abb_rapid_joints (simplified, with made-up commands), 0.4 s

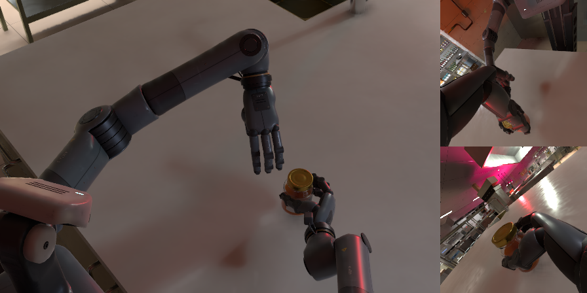R joints 68 24 -80 52 -130 -14 -67, 692 156 95, 6 98 -17, 100 -6 0, 62, tips 16 8 124, 27 86 125, 6 87 125, -16 87 121. L joints 74 50 -41 65 114 -109 -80, 611 208 242, 1 0 -100, 49 87 0, 96, tips 17 13 122, 29 -106 123, 6 -107 125, -18 -107 121. Torso joints 725. Camera -39 -511 1153, 45 58 -68, 76 -65 -5
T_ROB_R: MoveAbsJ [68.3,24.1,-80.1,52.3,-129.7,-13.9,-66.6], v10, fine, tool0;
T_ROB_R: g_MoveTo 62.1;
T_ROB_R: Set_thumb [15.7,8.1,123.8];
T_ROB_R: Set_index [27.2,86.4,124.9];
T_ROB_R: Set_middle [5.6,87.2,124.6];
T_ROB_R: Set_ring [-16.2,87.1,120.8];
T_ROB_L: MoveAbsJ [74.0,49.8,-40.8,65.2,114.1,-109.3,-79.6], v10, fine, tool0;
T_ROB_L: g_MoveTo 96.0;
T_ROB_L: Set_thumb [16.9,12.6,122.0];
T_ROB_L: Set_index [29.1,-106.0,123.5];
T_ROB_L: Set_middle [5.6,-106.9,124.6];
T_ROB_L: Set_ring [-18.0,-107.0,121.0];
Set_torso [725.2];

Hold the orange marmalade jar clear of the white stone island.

T_ROB_R: MoveAbsJ [76.0,25.3,-92.1,56.6,-134.5,-22.5,-53.8], v150, fine, tool0;
T_ROB_R: g_MoveTo 47.3;
T_ROB_R: Set_thumb [20.8,41.1,118.7];
T_ROB_R: Set_index [26.2,67.9,123.6];
T_ROB_R: Set_middle [5.6,78.0,123.5];
T_ROB_R: Set_ring [-16.2,82.7,120.7];
T_ROB_L: MoveAbsJ [81.3,39.2,-46.9,49.6,111.0,-113.6,-94.0], v200, fine, tool0;
